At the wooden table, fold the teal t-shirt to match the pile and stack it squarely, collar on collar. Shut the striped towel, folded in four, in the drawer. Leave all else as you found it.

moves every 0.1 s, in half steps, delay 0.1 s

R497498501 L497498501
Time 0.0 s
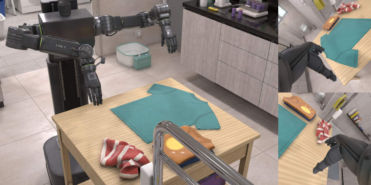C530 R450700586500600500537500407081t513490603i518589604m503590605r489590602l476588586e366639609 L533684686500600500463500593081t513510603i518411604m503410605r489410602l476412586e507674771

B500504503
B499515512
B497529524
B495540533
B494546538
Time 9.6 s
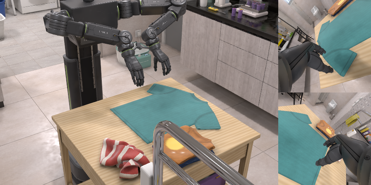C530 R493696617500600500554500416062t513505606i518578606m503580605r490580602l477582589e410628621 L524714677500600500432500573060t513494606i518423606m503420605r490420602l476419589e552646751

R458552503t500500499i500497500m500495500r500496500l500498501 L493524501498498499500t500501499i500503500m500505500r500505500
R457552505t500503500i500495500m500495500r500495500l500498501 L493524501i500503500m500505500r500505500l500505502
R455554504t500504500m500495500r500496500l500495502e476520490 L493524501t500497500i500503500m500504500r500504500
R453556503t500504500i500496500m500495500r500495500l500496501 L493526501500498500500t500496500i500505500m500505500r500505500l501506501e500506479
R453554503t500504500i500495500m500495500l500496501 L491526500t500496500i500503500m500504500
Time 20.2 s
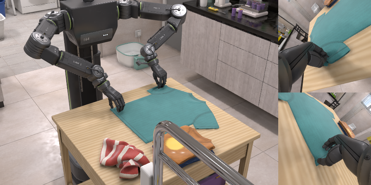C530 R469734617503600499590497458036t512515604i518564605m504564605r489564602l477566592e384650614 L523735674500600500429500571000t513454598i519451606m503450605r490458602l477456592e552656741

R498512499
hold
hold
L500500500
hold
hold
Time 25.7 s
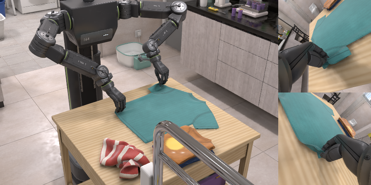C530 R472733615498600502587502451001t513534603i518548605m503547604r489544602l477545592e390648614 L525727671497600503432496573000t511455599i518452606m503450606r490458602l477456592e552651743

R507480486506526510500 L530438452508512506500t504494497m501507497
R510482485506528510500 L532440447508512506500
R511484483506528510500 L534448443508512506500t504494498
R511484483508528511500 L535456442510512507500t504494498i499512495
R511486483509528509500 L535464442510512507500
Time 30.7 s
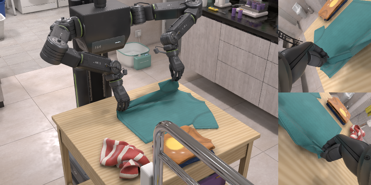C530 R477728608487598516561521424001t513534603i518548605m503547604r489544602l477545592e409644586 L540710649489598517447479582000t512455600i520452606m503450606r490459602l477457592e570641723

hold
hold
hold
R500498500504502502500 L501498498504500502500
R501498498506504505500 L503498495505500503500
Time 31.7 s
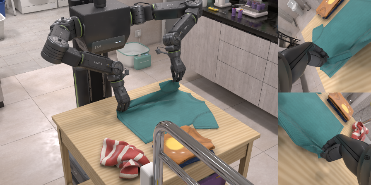C530 R477728608482596524557529423001t513534603i518548605m503547604r489544602l477545592e410643586 L541710647485596524449472581000t511455600i520452606m503450606r490459602l477457592e570640720

R505500491523512517500 L516504474519504512500
R504502488526512516500 L517506473523504512500
R506502489526512516500 L518508471523504512500
R506500489526512516500 L519510469525506513500
R505500491526512516500 L519510467525506513500
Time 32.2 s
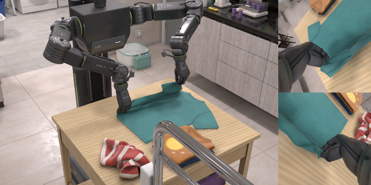C530 R478728606475588540547547425001t513534603i518548605m503547604r489544602l477545592e412643587 L544711642478590537454457578000t511455600i520452606m503450606r490459602l477457592e570639712

R503502490527514514500e515510501 L519512467525506513500
R504502488527512514500 L518514466525506513500
R504504488526512511500 L518520466523506512500
R505504491524512510500 L518526466523508512500
R502506492523512512500 L517532468523508512500e476524424
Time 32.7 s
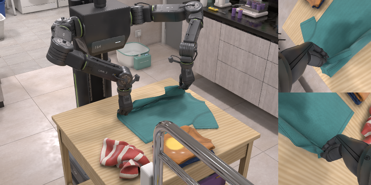C530 R479728604470576557535565432001t513534603i518548605m503547604r489544602l477545592e415646587 L548714636472580553462440570000t511455600i520452606m503450606r490459602l477457592e568641700

R502506492521510511500 L517538468521508511500e471520422
R502506492520510508500 L515540472519506510500e468520422
R503506495519508508500 L516540474519506508500e467526426
R503506495515508506500 L512538477517506507500e467534433
R502506496513506505500 L511536479515506506500e466532439
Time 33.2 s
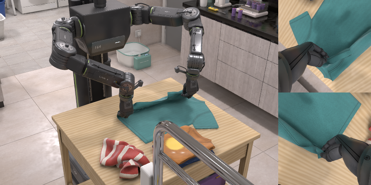C530 R480729603470565570525576441001t513534603i518548605m503547604r489544602l477545592e417650587 L552721630469568566471427562000t511455600i520452606m503450606r490459602l477457592e562645685

R500504496512506504500 L509532482512506507500e466526448
R499502497510504503500 L507526486509504505500e470520455
R498502499
L502508496503502499500t503494497
hold
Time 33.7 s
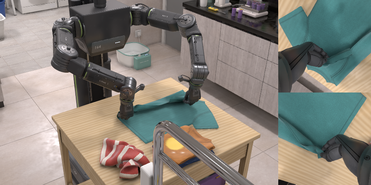C530 R480730602471558576521582446001t513534603i518548605m503547604r489544602l477545592e419653587 L554727627468560573476420556000t511456600i520452606m503450606r490459602l477457592e557650676

hold
hold
hold
L499498502
hold
hold
L501498503
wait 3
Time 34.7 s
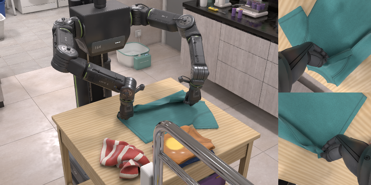C530 R480730602471558576521582446001t513534603i518548605m503547604r489544602l477545592e419653587 L555728626469560574476420555000t511456600i520452606m503450606r490459602l477457592e556650675

hold
L501500498
L503502495
L506504489
L507504488
L507504488
L506504489
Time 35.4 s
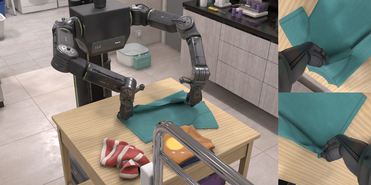C530 R480730602471558576521582446001t513534603i518548605m503547604r489544602l477545592e419653587 L556728625469560574476420555000t511456600i520452606m503450606r490459602l477457592e555651673

L504502493
hold
hold
hold
hold
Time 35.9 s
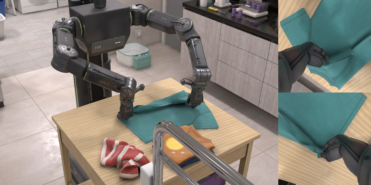C530 R480730602471558576521582446001t513534603i518548605m503547604r489544602l477545592e419653587 L557729623469560574476420555000t511456600i520452606m503450606r490459602l477457592e554653672

Rt502513495i499493497m501497499 Lt503496498i497511496m501507497r500499500l500499500
Rt501505498i500497499m501500500r500503500l500504500 Lt502504502i498505498m501503498r500495500l500495500
Rt500496501i500502500m500503501r500507500l500505500 Lt502514504i498499499m501499499r500493500l500493500
Rt500493501i500504500m500504500r501507500l500506500 Lt502517504i499496499m501498499r500492500l500491500
Rt500492501m500504500l500506500 Lt502516503r500493500
Rt500495501 Lt500508501l500496500
Rt500499500m500501500r500501500 Lt500502500
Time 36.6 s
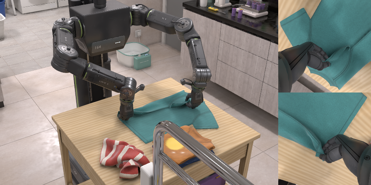C530 R480730602471558576521582446012t513527604i517551605m504552605r490551602l477552592e419653587 L557729623469560574476420555012t513473604i518449605m504448605r490449602l477447592e554653672

Lt500499500
Rt500498500i500503500m500502500r500503500l500503500 Lt500502500i500497500m500497500r500497500l500497500
hold
Rt500495500i500505500m500505500r500505500l500505500 L499498502t500505500i500495500m500495500r500495500l500495500
Lr500497500
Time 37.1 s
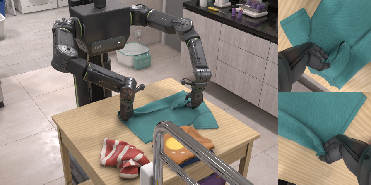C530 R480730602471558576521582446017t513525604i517554605m504554605r490554602l477556592e419653587 L557729623469560574476420555018t513476604i518446605m504446605r490445602l477444592e554653672

R500498500
hold
Rt500497500i500503500m500503500r500503500l500503500 L499498502t500503500i500497500m500497500r500497500l500497500
L500498500
R500500500t500495500i500505500m500505500r500505500l500505500 Lt500505500i500495500m500495500r500495500l500495500
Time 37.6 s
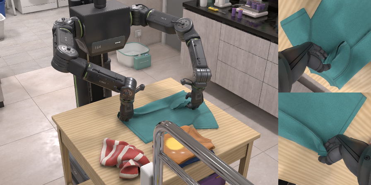C530 R481730602471558576521582446025t512521604i517558605m504559605r490559602l477561592e419653587 L557729623469560574476420555026t513480604i518441605m504441605r490441602l477440592e554653671

R501500498t500496500 L500496500
R502500496t500495500i500504500m500504500r500505500l500504500 L501496498t500505500i500496500m500496500r500495500l500495500
R503498495r500503500 L502494496r500497500
R505498491497500501500m500503500 L504494493498500499500
R511496483494498499500m500503501 L507494488495500497500
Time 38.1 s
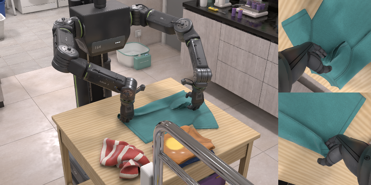C530 R481730601471558576521582446036t512515604i517564605m504563605r490565602l477566592e419653587 L557729622469560574476420555037t512486604i518436605m504436605r490435602l477433592e553653671

R516496474490496497500m500503501 L510492481490500497500
R521494468487496495500m500503501 L515490476487500495500
R522492466483496493500 L516488474483500493500
R522492466482496491500 L516486474481500492500
R521490468480496492500m500499500 L517486477480500492500
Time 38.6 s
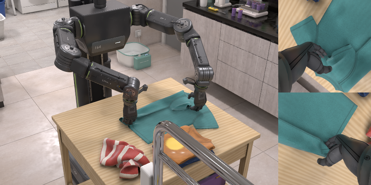C530 R485729595471564571524577441038t512514604i517564605m503566606r490565602l477566592e422653588 L560727617471566569474425561038t512486604i518436605m504436605r490435602l477433592e552653670

R520488470478498491500e512482502 L514484478478500491500
R519484472476500490500e506476501 L513482480476500490500
R518480474473500488500e502472501 L514480482474500489500
R515478476471500487500e500470500 L511480483474500489500
R513476480471500487500 L510480485474500489500
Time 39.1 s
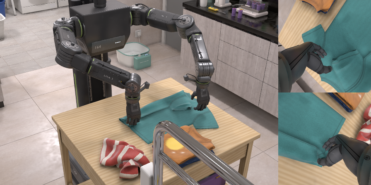C530 R489727589475576560530565430038t512514604i517564605m503565606r490565602l477566592e423649588 L564725612476578558470438572038t512486604i518436605m504436605r490435602l477433592e555649673

R512476481473500488500 L509478487474500489500
R511476483474500489500 L508480489476500490500
R510478485476500490500 L507482490478500491500e510476519
R508480489478500491500 L504484493480500494500e510482516
R505486491483500493500 L501486494484500496500
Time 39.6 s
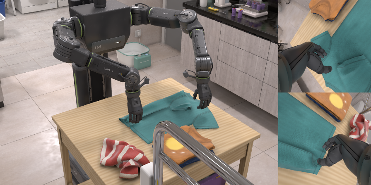C530 R492723584481588544534548419038t512514604i517564605m503565606r490565602l477566592e422643588 L566722609482588544466453581038t512486604i518436605m504436605r490435602l477433592e559645678

hold
R500496500495500497500
hold
hold
hold
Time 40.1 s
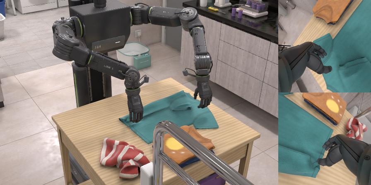C530 R493722583484591539535542417038t512514604i517564605m503565606r490565602l477566592e421641588 L566720608483591539465458584038t512486604i518436605m504436605r490435602l477433592e560643681

hold
R495498504496502498500t500502500m500499499r500498500l500498500 L500498500498500499500t500497500m500501500r500502500l500503500
R491498509490504497500t501507499i500497500m500497499r500496500l500496500 L503500499t501492500i500503500m500502500r500505500l500505500
R488500514485506494500t500504500i500496500m500496500l500497500 L505500496496502498500t500495500i500504500m500505500l500503500
R485500519481508492500t500505500i500498500m500498500 L503502495496504498500t500501500i500502500m500501500l500503500
R483500523480508492500t500499500 L504502493495504497500t500495499i500503500m500502499
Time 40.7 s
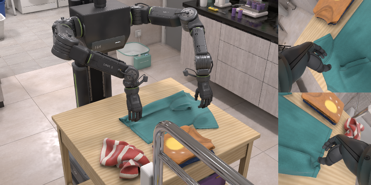C530 R492722584486593534534537414030t513519604i517561605m504562605r490561602l477563592e421640588 L567721607484591538465459584029t513481604i518439605m504439605r490440602l477437592e560643681

R483500525478508491500t500503500i500498500m500499500 L505502491495504497500t499500500i500501500m500501500l500501500
R480502526475508491500t500498500i500499500 L506502489493504496500t500496500i500502500m500502500
R479504527473510491500 L507502488493506496500t501491498i500505499m500504499
R479506527471510491500 L508504489493506496500t500502500i500501500m500501500
R478506529471510491500e514498503 L509504487493508496500i500499501
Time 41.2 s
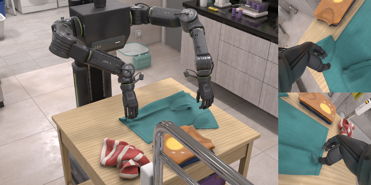C530 R489723588494598519530520407029t513518604i517560605m504561605r490561602l477563592e419638588 L568721605487593535467463587020t513475603i518443605m504442605r490440602l477438592e559644680

R481508528469508490500 L509504487490506497500m500498501
R481510528467508489500 L510502485490508497500i500499500
R481516528464508490500 L510504485490508497500
R481522528464508490500e551516511 L511504483490508497500
R482528526466506491500e572504522 L511504483490508497500
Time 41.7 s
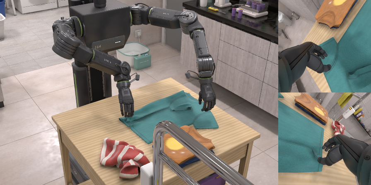C530 R485725593501600497525497403030t513518604i517560605m504560605r490561602l477563592e422639589 L571723602490595530471468590028t512481604i518441605m504440605r490440602l477438592e559646679

R486530522470504493500e586486529 L511504483488508496500
R490528511478504495500e572488526 L511504483488508496500
R493524496e544496516 L512504481488508496500
R497520480e517504507 L512506481488508496500
R501514469 L512504481488508496500
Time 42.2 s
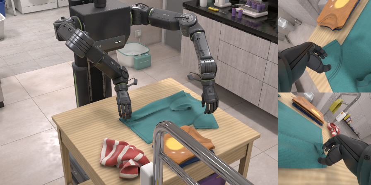C530 R483731595504598480522480405030t513518604i517560605m504560605r490561602l477563592e435638593 L574724598494597524476476594028t512481604i518441605m504440605r490440602l477438592e559649678

R503508461 L510504481490508497500
R504504457 L511504483490508497500
R505502453 L511504483490508497500
R506502449498502499500e489498494 L511506483488508496500
R506500449498504499500e493500496 L511504483490508497500
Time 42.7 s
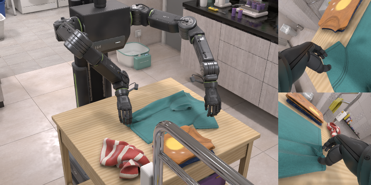C530 R484733587504598480522480405030t513518604i517560605m504560605r490561602l477563592e434639592 L576725594496598518481482596028t512481604i518441605m504440605r490440602l477438592e558653677

R508500450 L510504485489508499500
R510500455500504500500e491512495 L508504484489506499500
R512498459500506500500e491514495 L509504487489506499500
R514494465503506499500e491516495 L509504487492506498500
R514492469503508499500e491516495 L507502488492506498500
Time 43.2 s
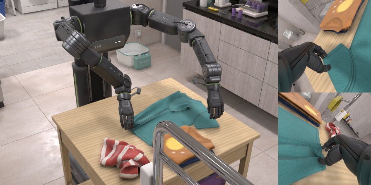C530 R486733578504598480519479404030t513518604i517560605m504560605r490561602l477563592e432639591 L579726590498599511485489598028t512481604i518441605m504440605r490440602l477438592e556656676

R514488473504508500500t500501500e491514495 L507502488492506498500
R513486475507510499500e491514495 L506502489492506498500
R510486476507510499500 L505502491
R508486480507510499500 L504502493494504499500
R509486482504508500500 L503500495
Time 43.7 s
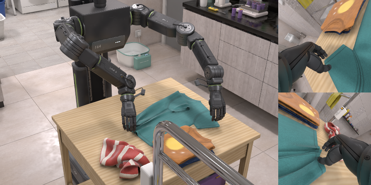C530 R489731571502599484512483402029t513518604i517560605m504560605r490561602l477563592e430641590 L581727587499600506490494599028t512481604i518441605m504440605r490440602l477438592e555660674

R507488486504508500500 L502500496496504500500
hold
hold
L499498502498500499500
R498498499500500500500
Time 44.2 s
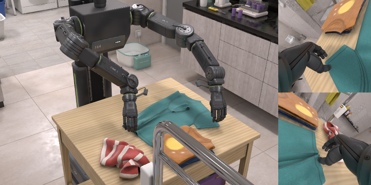C530 R491729569501599486508486401029t513518604i517560605m504560605r490561602l477563592e430641590 L582728586500600504492496600028t512481604i518441605m504440605r490440602l477438592e553662673

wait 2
R499498502
hold
L494498503
hold
L495496504
hold
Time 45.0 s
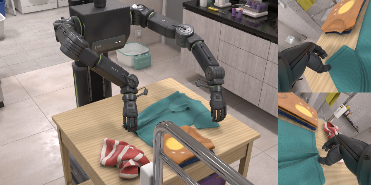C530 R491729569501599486508486401029t513518604i517560605m504560605r490561602l477563592e430641590 L582728586500600503491497600028t512481604i518441605m504440605r490440602l477438592e554662673

hold
hold
R496498507498494499500
R493496514496486500500
R489494521494478499500
R486492527492474498500
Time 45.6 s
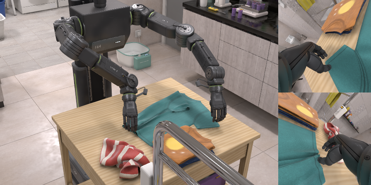C530 R491729570502599485511485402029t513518604i517560605m504560605r490561602l477563592e429641590 L582728586500600503491497600028t512481604i518441605m504440605r490440602l477438592e554661673

R483494532492472498500
R481498535492470498500e463508489
R480504539492472498500 L496498503
R479510541490474497500
R482516534493480496500
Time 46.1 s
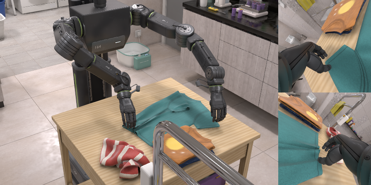C530 R488728575506598480529480407029t513518604i517560605m504560605r490561602l477563592e423640589 L582728586500600503491497600028t512481604i518441605m504440605r490440602l477438592e554662674

R487518525495486497500
R492518516
R494516508e495524497
R495514504e487528495
R496510503e488526496
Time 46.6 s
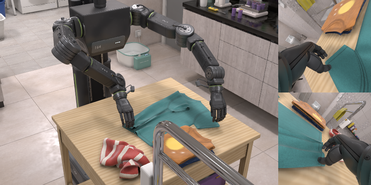C530 R486732580509597478538476411029t513518604i517560605m504560605r490561602l477563592e421644588 L582728586500600503491497600028t512481604i518441605m504440605r490440602l477438592e554662674

R497508505500502500500e490520497
R495502509t500499500e500512500
R494502515500504500500
R492498519500506500500
R491500522500508500500
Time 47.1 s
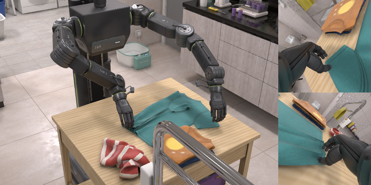C530 R485733581509597477537476410029t513519604i517560605m504560605r490561602l477563592e420648587 L582728586500600503491497600028t512481604i518441605m504440605r490440602l477438592e554661673

R490500524500508500500
R489500526500510500500t500499501
R489500530500510500500e517504502
R489500533500510500500e540480510
R488500532500510500500e560460518
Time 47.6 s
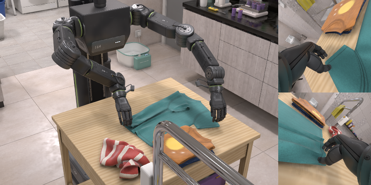C530 R483733586508597477531476408029t513519605i517560605m504560605r490561602l477563592e421649588 L582728586500600503491497600028t512481604i518441605m504440605r490440602l477438592e554662673

R486498531500512500500e571450524
R484498530500512500500t499497500e571454528
R483498527500512500500e563456526
R484500526499510502500t499497500e559468529
R486500522499510502500t500497500e550476526
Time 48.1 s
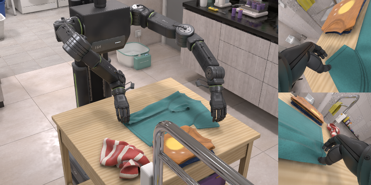C530 R481733592507597477524476406029t512519605i517560605m504560605r490561602l477563592e433641592 L582728586500600503491497600028t512481604i518441605m504440605r490440602l477438592e554662673

R487500520499508502500e539480520
R489498517500508500500e533484519
R491498513t500501500e524490515
hold
R495498504
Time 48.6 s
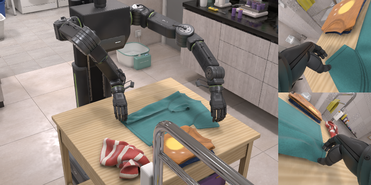C530 R479733595505597476519476405031t512516605i517560605m504560605r490561602l477563592e441637596 L582728586500600503491497600028t512481604i518441605m504440605r490440602l477438592e554662673

hold
hold
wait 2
R498500504502498501500
R495500506502494501500e487502491
R494500508504488502500e481506490
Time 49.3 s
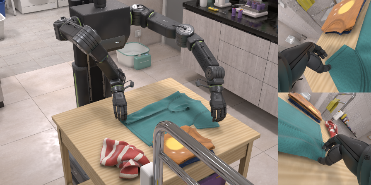C530 R478733596505597477519476405030t512518605i517560605m504560605r490561602l477563592e442636597 L582728586500600503491497600028t512481604i518441605m504440605r490440602l477438592e554662673

R491500509504482500500e472506485
R491500509504480500500e465504481
R491500509506478501500e462506482
R491502509506478501500e462504482
R493502510506478501500e462504482
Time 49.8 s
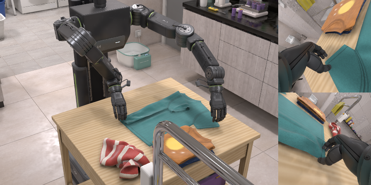C530 R477734598507598480531479407030t512518605i517560605m504560605r490561602l477563592e437637594 L582728586500600503491497600028t512481604i518441605m504440605r490440602l477438592e554662673

R491502509504482502500e469504486
R494500508504486502500e473502488
R495500506
hold
R497500501500498500500
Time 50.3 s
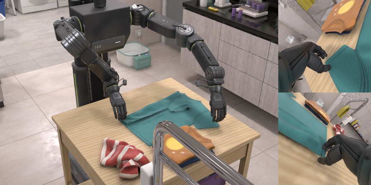C530 R476734599507598484541482410030t512518605i517560605m504560605r490561602l477563592e431638591 L582728586500600503491497600028t512481604i518441605m504440605r490440602l477438592e554662673

hold
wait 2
R499492502502500501500
R499486502504500502500e480496494
R500478500505500503500e469490490
R499474497506500501500e466488491
